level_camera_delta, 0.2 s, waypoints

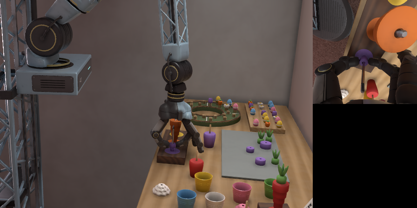R 81 588 1413, 0 100 0, 97 0 23, 21, tips 0 -26 158, 30 95 176, 0 18 160, -30 95 176. Base. Camera 636, 1 29 96, 100 -3 0

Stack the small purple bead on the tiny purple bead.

R500498500500500500502t500499500i500500500m500501500r500500500
